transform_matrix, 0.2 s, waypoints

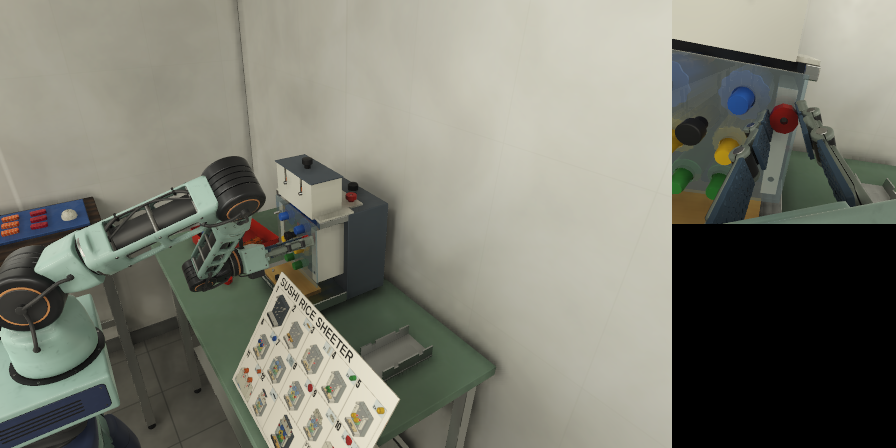R 605 138 240, 100 0 -1, 0 -90 43, 30. Base. Camera 137 -758 841, 47 74 -48, 84 -54 0
matrix: 0.005 0.002 1.000 0.605 0.430 -0.903 0.000 0.138 0.903 0.430 -0.006 0.240; gripper: 0.030
base: 0.000 0.000 0.000

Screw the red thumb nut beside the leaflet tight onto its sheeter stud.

matrix: -0.001 0.003 1.000 0.605 -0.206 -0.979 0.002 0.138 0.979 -0.206 0.002 0.242; gripper: 0.039
